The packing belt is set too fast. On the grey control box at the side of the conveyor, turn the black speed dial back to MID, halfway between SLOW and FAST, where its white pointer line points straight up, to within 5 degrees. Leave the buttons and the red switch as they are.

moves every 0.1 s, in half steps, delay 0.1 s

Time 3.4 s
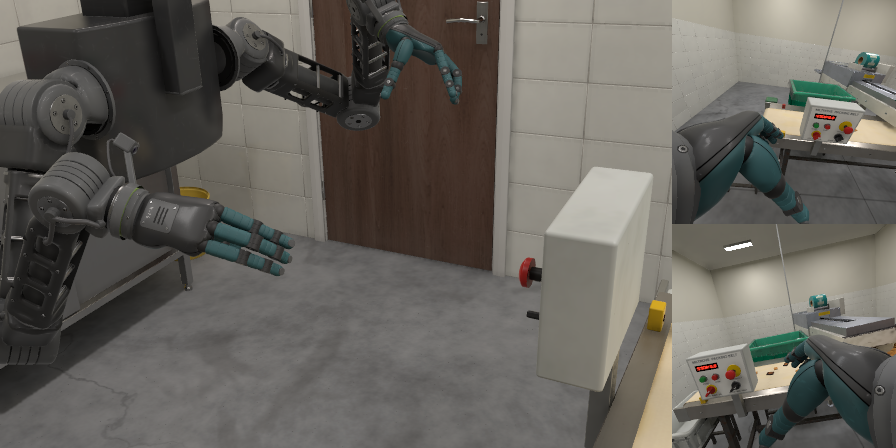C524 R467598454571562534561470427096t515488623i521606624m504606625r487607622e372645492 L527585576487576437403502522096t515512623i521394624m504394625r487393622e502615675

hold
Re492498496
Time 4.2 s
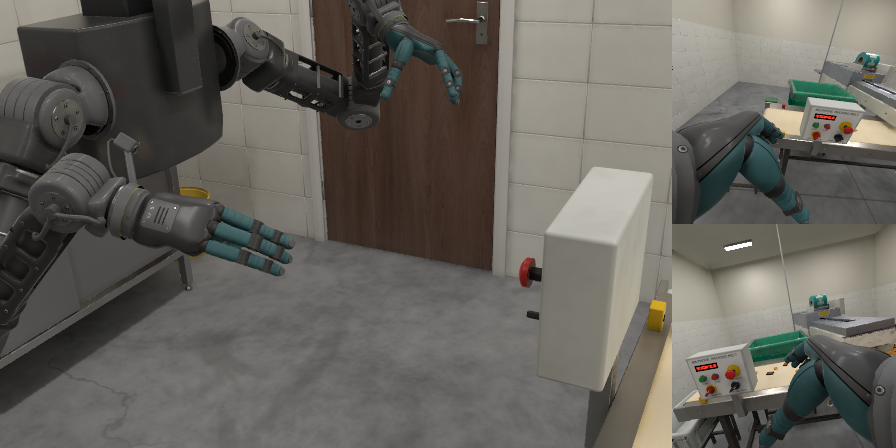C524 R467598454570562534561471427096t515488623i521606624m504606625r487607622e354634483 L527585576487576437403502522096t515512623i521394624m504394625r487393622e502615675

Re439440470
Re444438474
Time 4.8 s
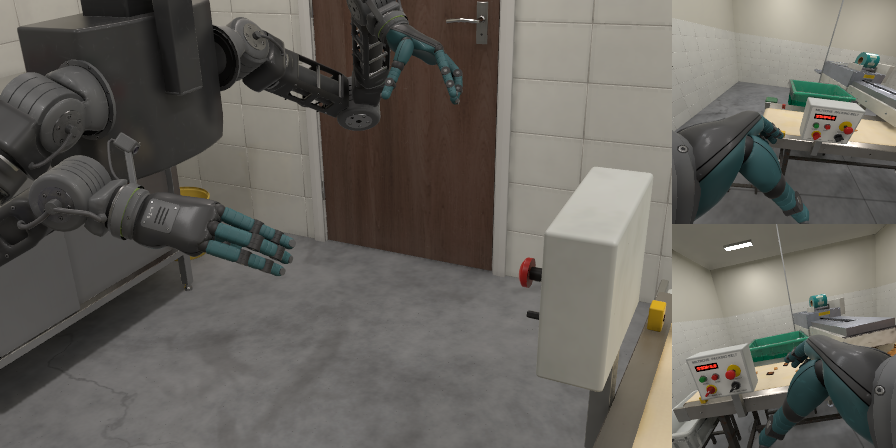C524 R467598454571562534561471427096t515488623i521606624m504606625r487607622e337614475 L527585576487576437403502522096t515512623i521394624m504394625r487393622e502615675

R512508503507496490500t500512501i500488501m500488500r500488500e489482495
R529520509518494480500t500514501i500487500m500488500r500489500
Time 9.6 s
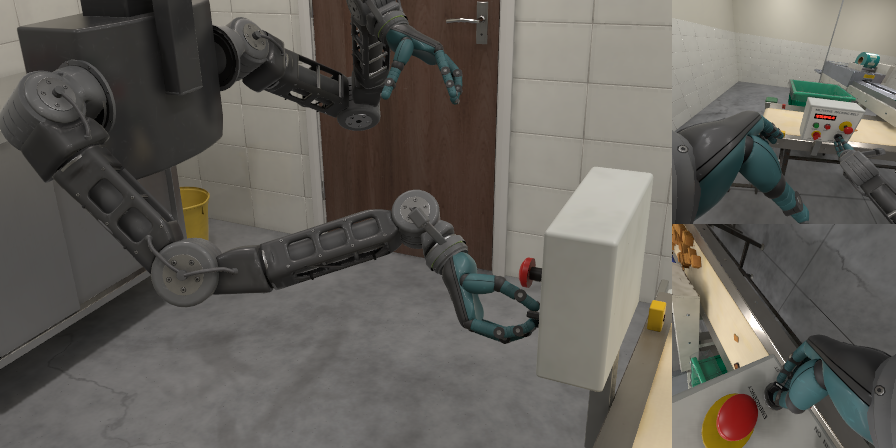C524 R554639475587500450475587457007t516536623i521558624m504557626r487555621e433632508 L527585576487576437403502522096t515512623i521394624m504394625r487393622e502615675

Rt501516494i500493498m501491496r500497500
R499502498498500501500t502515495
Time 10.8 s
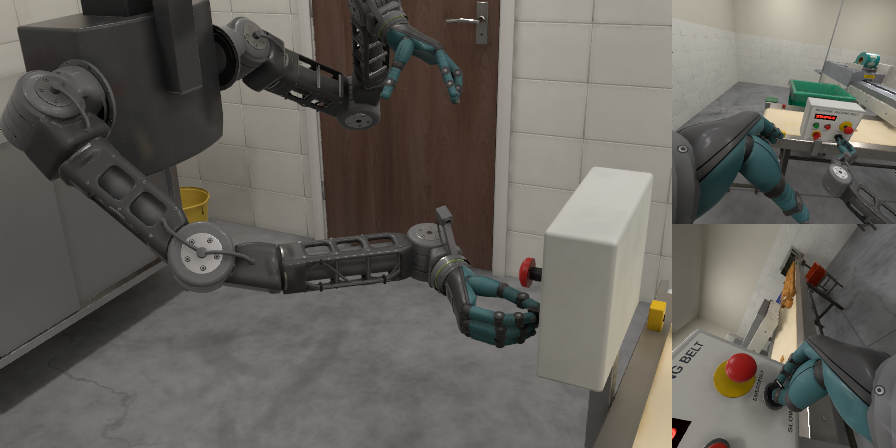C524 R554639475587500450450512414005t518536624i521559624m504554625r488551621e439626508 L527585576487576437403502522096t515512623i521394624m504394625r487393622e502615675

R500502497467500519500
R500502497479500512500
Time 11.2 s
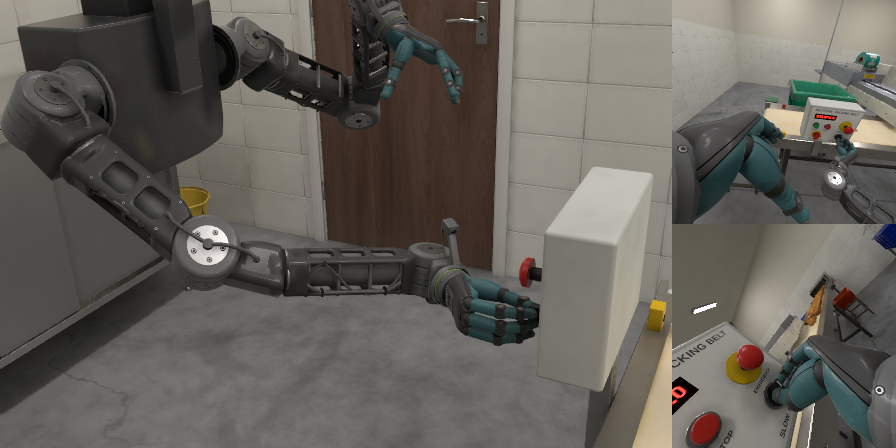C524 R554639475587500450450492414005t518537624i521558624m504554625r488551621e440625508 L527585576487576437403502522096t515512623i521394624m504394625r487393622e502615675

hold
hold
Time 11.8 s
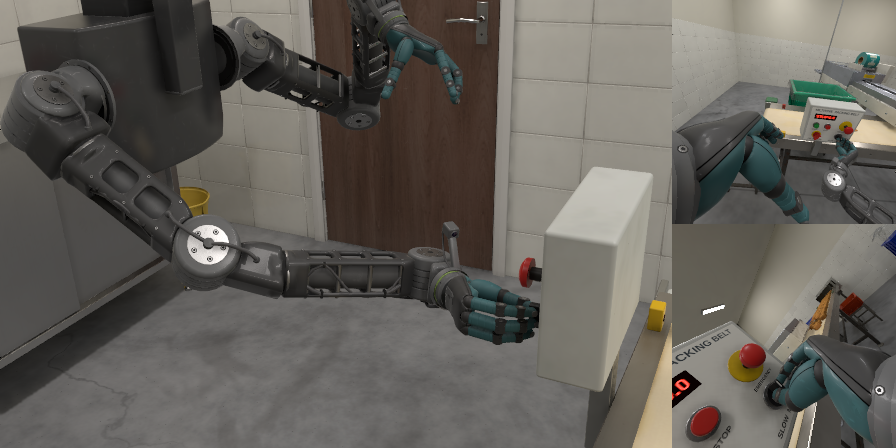C524 R554639475587500450451480415005t517537624i521558624m504555625r488551621e440625507 L527585576487576437403502522096t515512623i521394624m504394625r487393622e502615675

R499504496481500511500
R498504497487500507500
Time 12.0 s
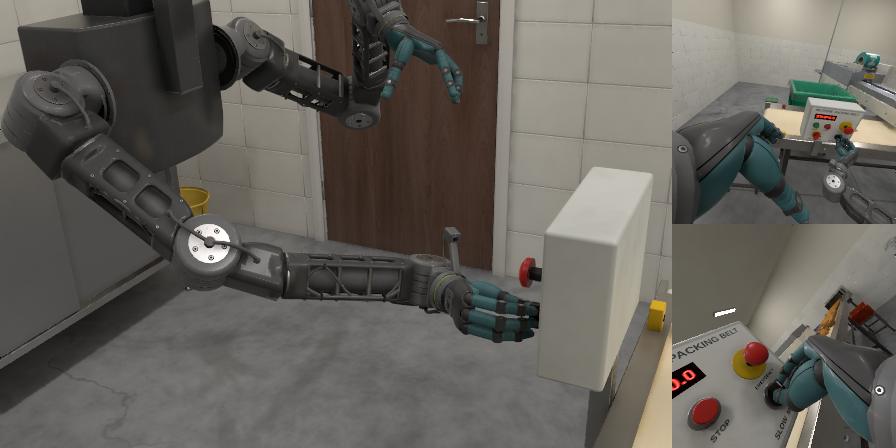C524 R554639475587500451452472417005t517537624i521558624m504554625r488551621e440624507 L527585576487576437403502522096t515512623i521394624m504394625r487393622e502615675

R499504496494502505500
hold
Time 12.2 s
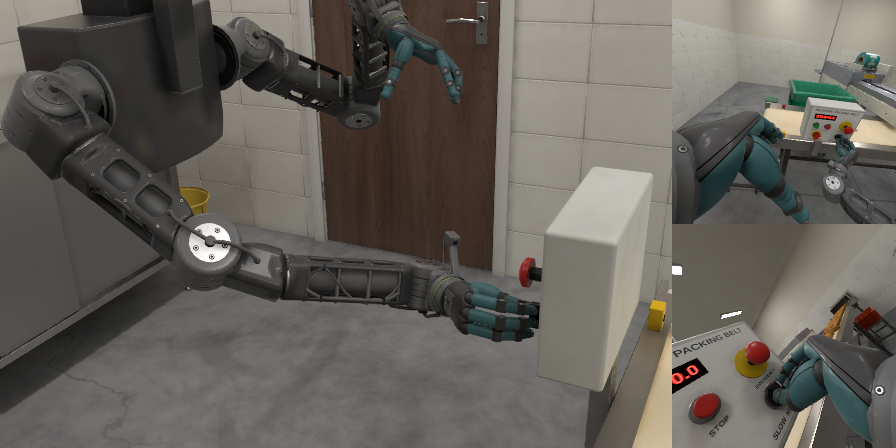C524 R554639475587500450452470417005t517537624i521558624m504554625r488551621e440624508 L527585576487576437403502522096t515512623i521394624m504394625r487393622e502615675

hold
hold
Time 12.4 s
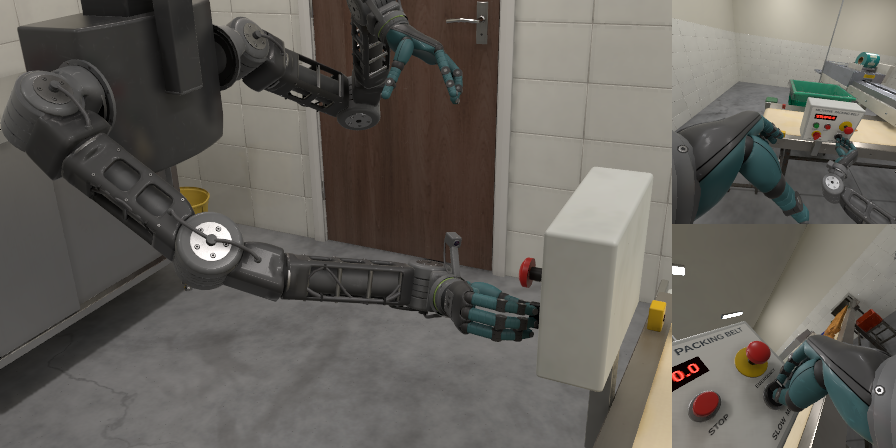C524 R554639475587500450452470418005t517537624i521558624m504554625r488551621e440624508 L527585576487576437403502522096t515512623i521394624m504394625r487393622e502615675

R496502495t497508497i500496498m500498499
R495502496t500501500i500500501m500500501
Rt500498500i500502500m500502500r500502500
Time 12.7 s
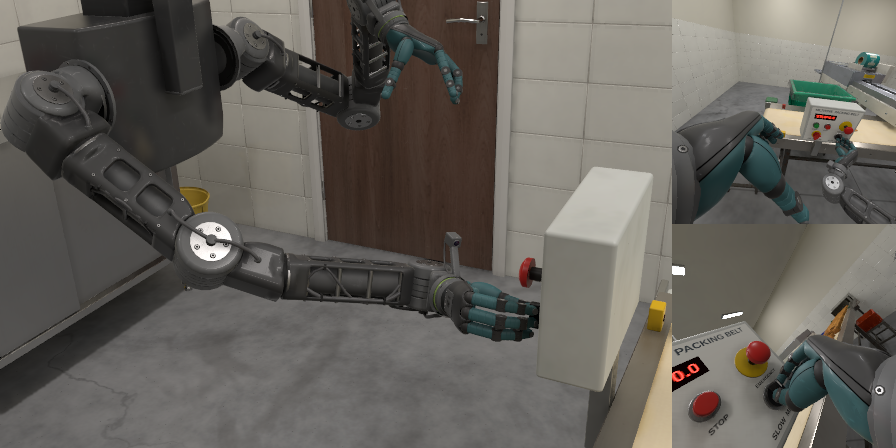C524 R554639475587500450452470418006t517536624i521558624m504554625r488551621e440624507 L527585576487576437403502522096t515512623i521394624m504394625r487393622e502615675

R493504500t499500500i500501500m500501500
R483504507t499499499i500503499m500503499r500503500
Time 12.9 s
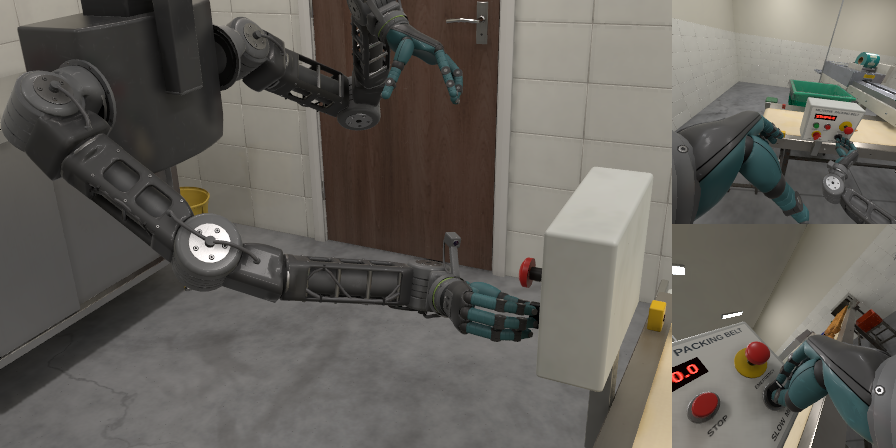C524 R553639475586500450452469418009t518534624i521559624m504555625r488552621e439625507 L527585576487576437403502522096t515512623i521394624m504394625r487393622e502615675

R470502517t499497499i500505500m500506500r500506500e471520474
R448500527t498483499i500518501m500520500r500522501e454530464
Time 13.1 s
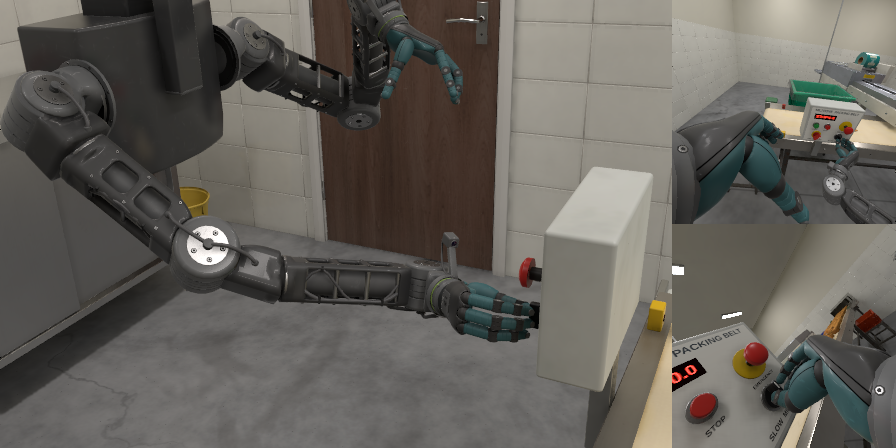C524 R550639477586500450452470418012t517533624i521562624m504558625r488555621e437627505 L527585576487576437403502522096t515512623i521394624m504394625r487393622e502615675

R434500538t498483500i500515501e443536465
R427502543m500514500e442534470
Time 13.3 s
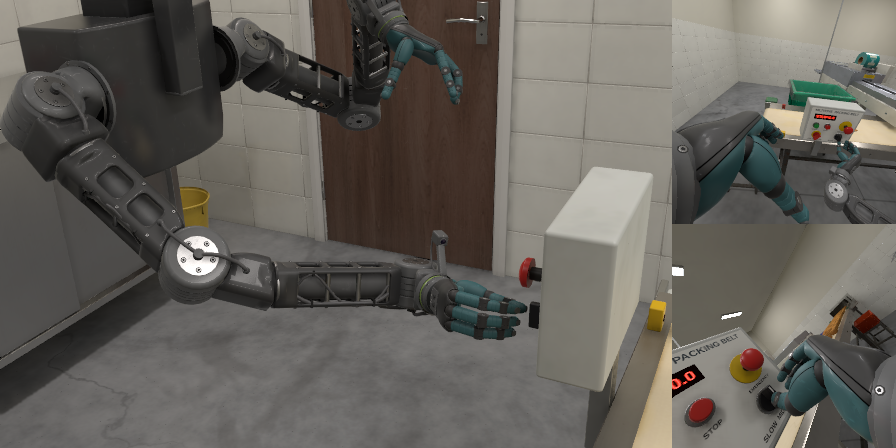C524 R543639480586500450452470418038t516520624i521574625m504572625r487571622e430631501 L527585576487576437403502522096t515512623i521394624m504394625r487393622e502615675

R433502541r500507500
R448500530
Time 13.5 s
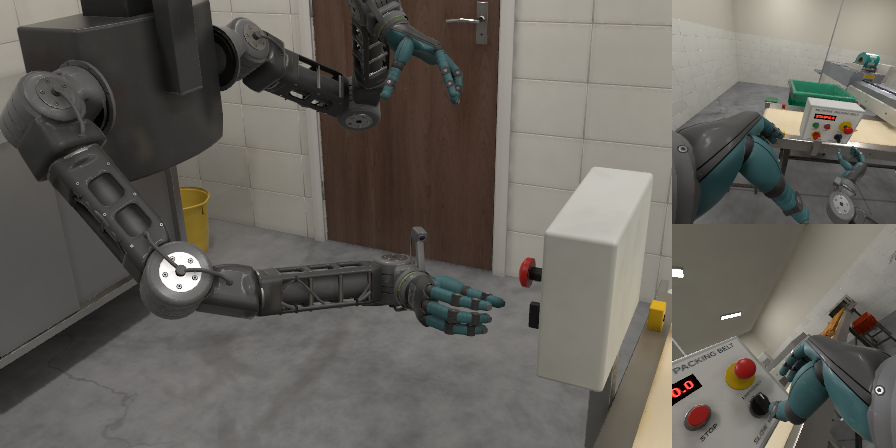C524 R537639484586501450452470417045t515517624i521577625m504576625r488575622e425634498 L527585576487576437403502522096t515512623i521394624m504394625r487393622e502615675

R465498520
R483498510
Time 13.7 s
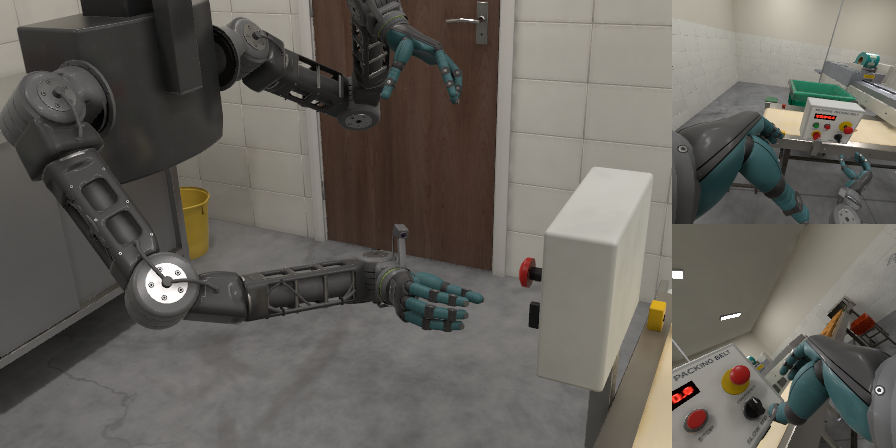C524 R531639487586501450452470417047t515516624i521577625m504577625r487578622e422636497 L527585576487576437403502522096t515512623i521394624m504394625r487393622e502615675

hold
hold
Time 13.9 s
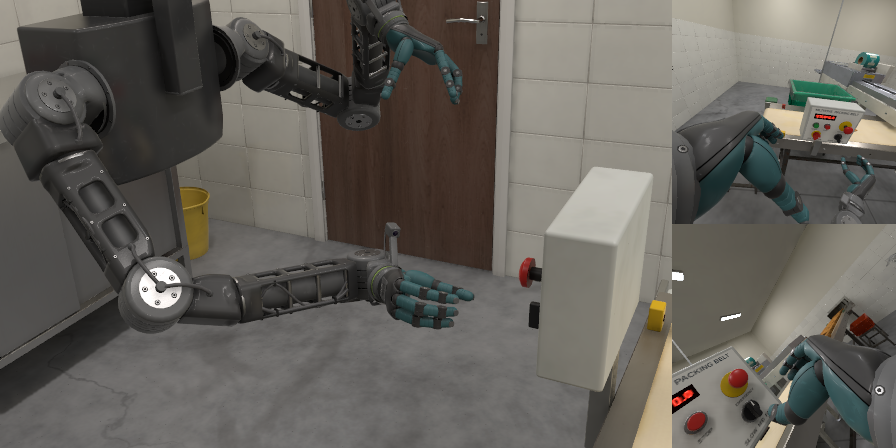C524 R531639488586500450452470417047t515516624i521577625m504577625r487578622e421636497 L527585576487576437403502522096t515512623i521394624m504394625r487393622e502615675

hold
hold
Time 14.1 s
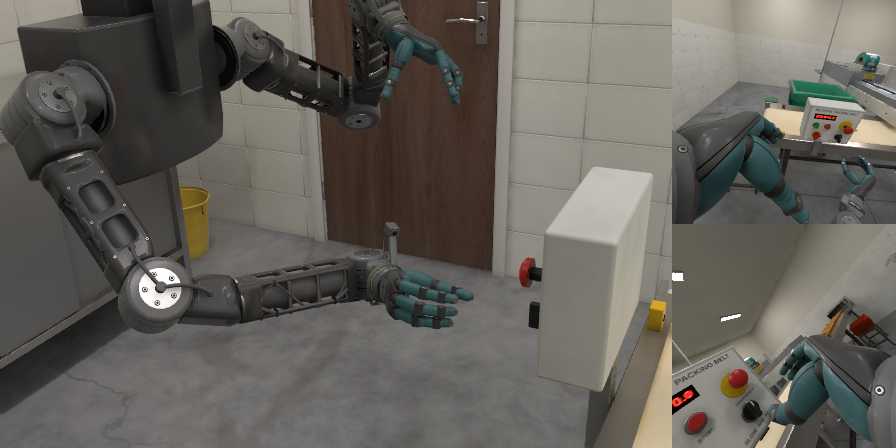C524 R531639488586500450452470418047t515516624i521577625m504577625r487578622e421636497 L527585576487576437403502522096t515512623i521394624m504394625r487393622e502615675

hold
hold
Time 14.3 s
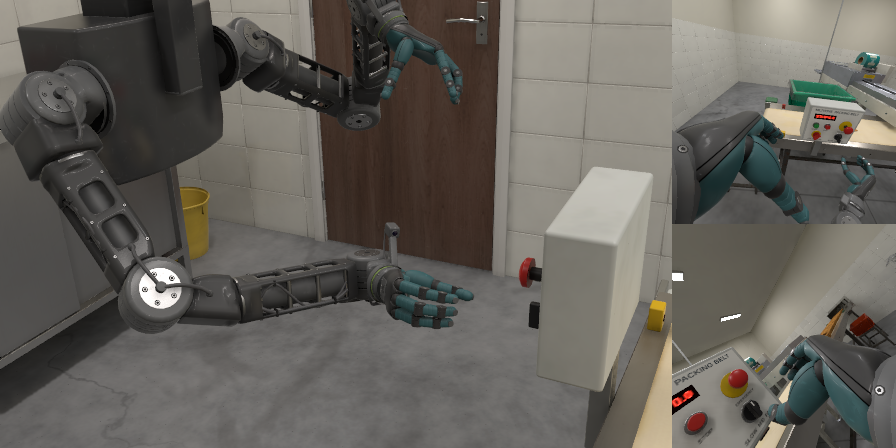C524 R531639488586500450452470418047t515516624i521577625m504577625r487578622e421636497 L527585576487576437403502522096t515512623i521394624m504394625r487393622e502615675

hold
hold
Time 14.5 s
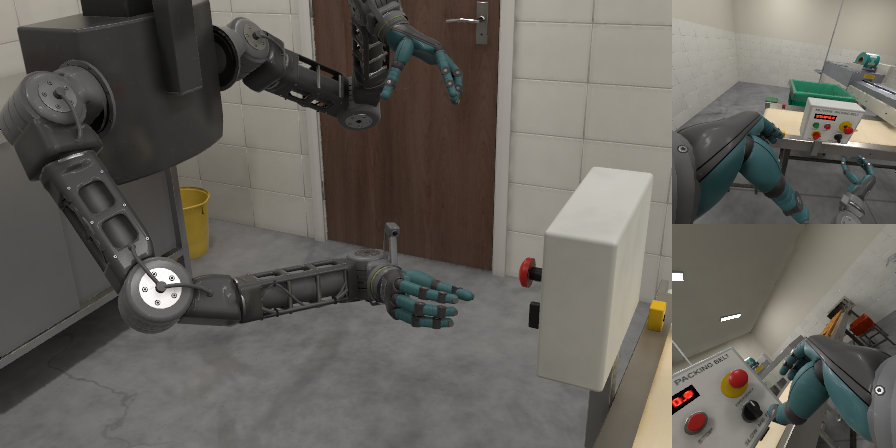C524 R531639488586500450452470418047t515516624i521577625m504577625r487578622e421636497 L527585576487576437403502522096t515512623i521394624m504394625r487393622e502615675

hold
hold
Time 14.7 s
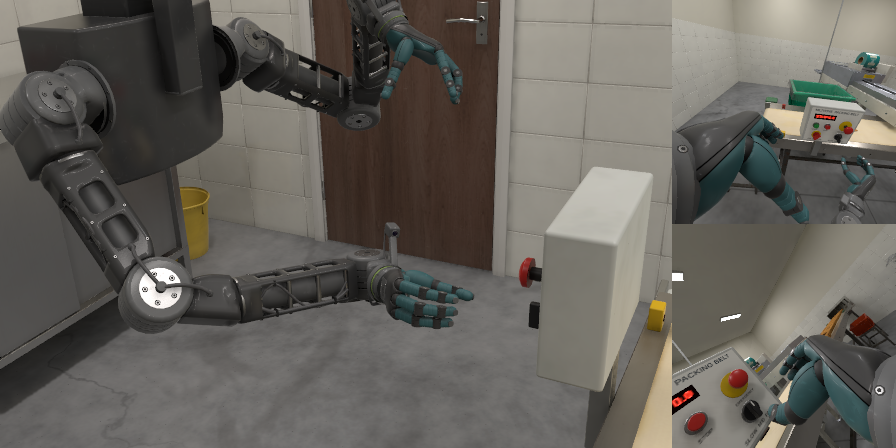C524 R531639488586500450452470418047t515516624i521577625m504577625r487578622e421636497 L527585576487576437403502522096t515512623i521394624m504394625r487393622e502615675

done
